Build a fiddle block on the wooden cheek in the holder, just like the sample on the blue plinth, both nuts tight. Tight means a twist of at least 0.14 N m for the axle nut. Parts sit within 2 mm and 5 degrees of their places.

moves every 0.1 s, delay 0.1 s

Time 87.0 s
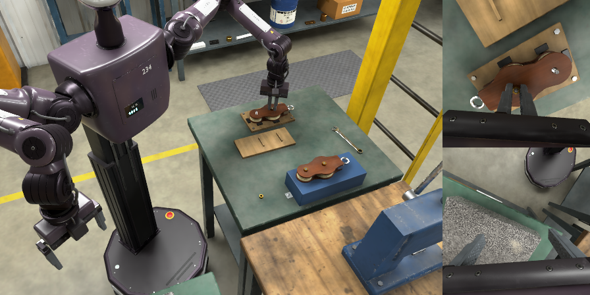C547 R421688352500600500562500578110e354603385 L555754547500600500403500523012e501644578

hold
hold
hold
hold
L498488498500499500505
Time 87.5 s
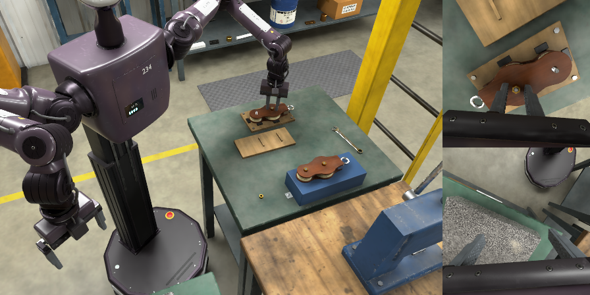C547 R421688352500600500562500578110e354603385 L555754547500600500403500523027e501644578

L497479493500495500500
L493482476500480500500e500506501
L490490459500465500500
L489495448500457500500
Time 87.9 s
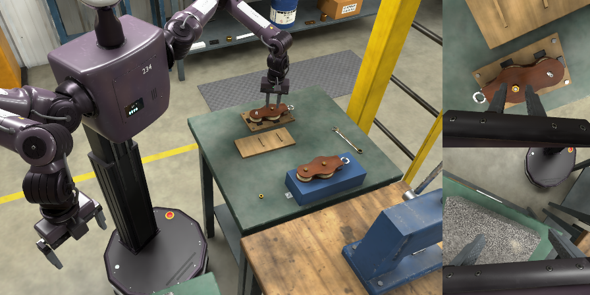C547 R421688352500600500562500578110e354603385 L554748542500600500400500509032e500645579

L487499445500454500500
L488499444500453500500
L487499445500452500500
L487499445500452500500
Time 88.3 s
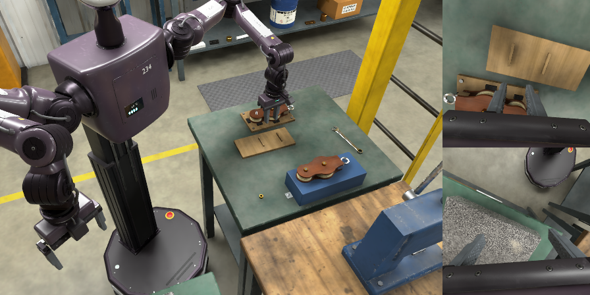C547 R421688352500600500562500578110e355603385 L550747518500600500417500445032e510650573

L487500445500452500500
L487500445500452500500
L487500445500452500500
L487499444500452500500e528512455
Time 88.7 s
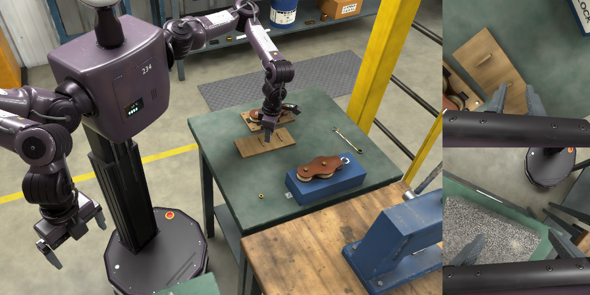C547 R421688352500600500562500578110e354603385 L545747493500600500475500403032e524658560

L486499445500452500500e527499450
L487498445500452500500e524491447
L488499445500452500500e520485443
L488501448500454500500e515480442
